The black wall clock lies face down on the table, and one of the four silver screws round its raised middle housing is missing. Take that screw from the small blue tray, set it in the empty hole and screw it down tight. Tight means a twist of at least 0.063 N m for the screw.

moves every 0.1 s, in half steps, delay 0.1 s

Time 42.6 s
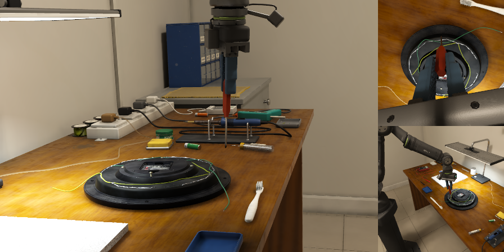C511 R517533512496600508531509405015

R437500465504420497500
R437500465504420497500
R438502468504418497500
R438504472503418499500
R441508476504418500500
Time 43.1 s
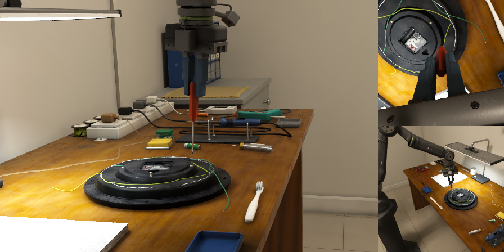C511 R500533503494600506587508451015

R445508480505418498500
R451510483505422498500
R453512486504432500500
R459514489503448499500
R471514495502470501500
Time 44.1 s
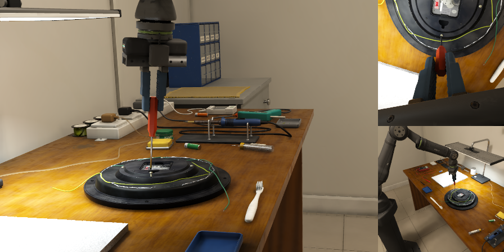C511 R482538497490599505595508531015

hold
hold
hold
R498500499
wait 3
R500502500
R501506498
R501508498
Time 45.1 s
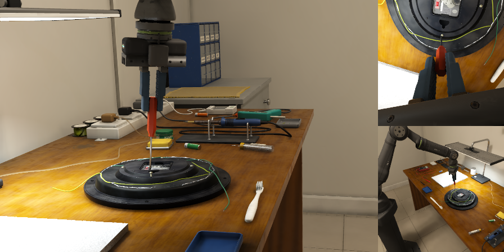C511 R481538497490599505595508531015

R501506498
R500504500
R500504500
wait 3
R501502498500502500500
R503502499498520499500
R503502499496534500500
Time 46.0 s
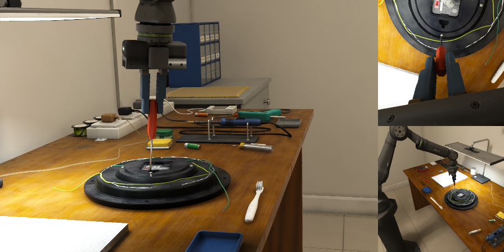C511 R481539497490599505595508529015

R502502501498510499500
R500502500503472499500
R500502500505452498500
R499502502504452497500
R500502500501488498500
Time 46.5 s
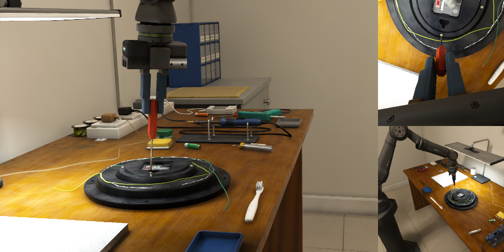C511 R481539497490599505592507539015

R500502500498528499500
R501502498497548501500
R503502499496546500500
R503502499500510500500
R502502501503472499500
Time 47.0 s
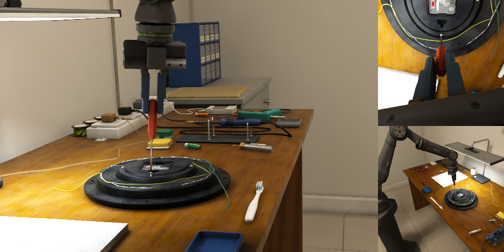C511 R482539496491599505598508517015

R501502503504452497500
R498502504504454495500
R497502501502488496500
R500502500500526500500
R501502498496550503500
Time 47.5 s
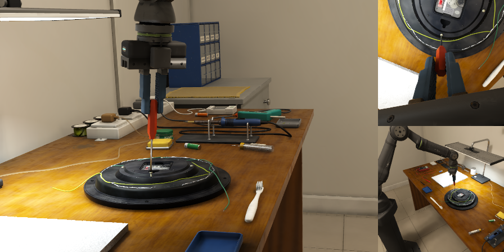C511 R481539497491600504592507540015

R503502499496548503500
R503502499500512500500
R502502501503476499500
R500502500502472496500
R499504502
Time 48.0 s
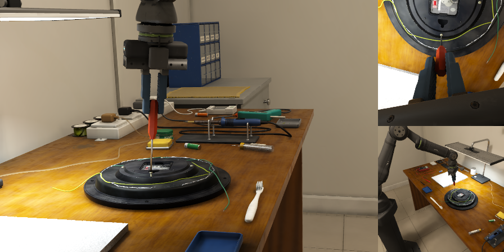C511 R482539496490599505595508528015

hold
hold
R500498500
R500492500500504500500
R500492500497528501500
R500498500496556503500
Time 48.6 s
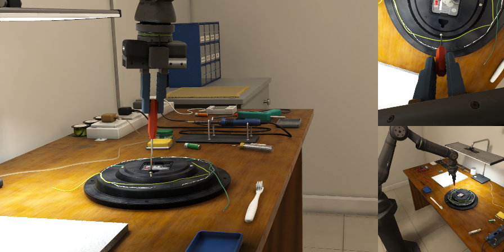C511 R482539497491599504595507530015

R502504501495570502500
R502504501494566504500
R502502501495544502500
hold
hold
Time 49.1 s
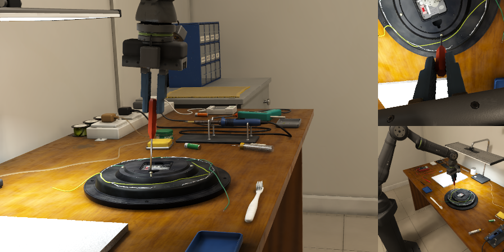C511 R482539497491599505598510480015

hold
R499502502
R499504502500504500500
R502504501499524502500
R502502501496536503500
R500502500500508500500
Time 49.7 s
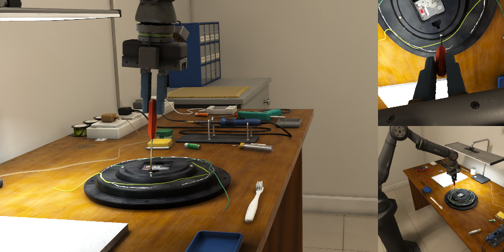C511 R482539497491599505596510473015

R497502501504470497500
R496502498505448498500
R498502499505450498500
R501502498502488501500
R503502499497528501500
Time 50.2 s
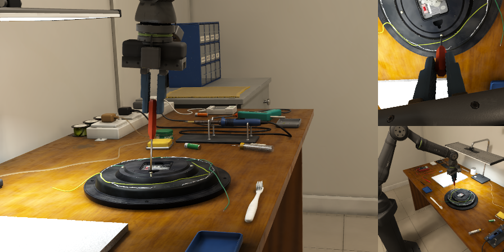C511 R482539497491599505599509492015

R504502502495552502500
R502502501495550502500
R499502502497512501500
R497502501504470497500
R496502500505446498500
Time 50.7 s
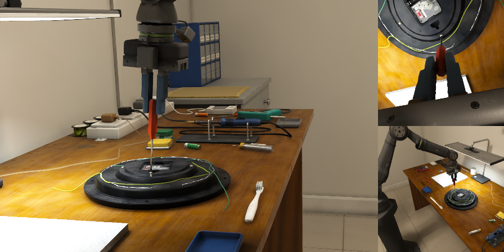C511 R482539497491599504594510466015

R496502498505450498500
R499502497502486501500
R504502497497528501500
R504502500495552502500
R504502502495550502500
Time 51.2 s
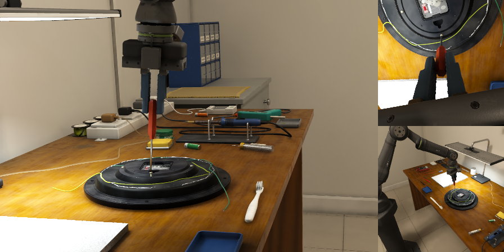C511 R482539497491599505598510484015

R501502503500510500500
R498502504504474497500
R497502501504470497500
hold
R501504498
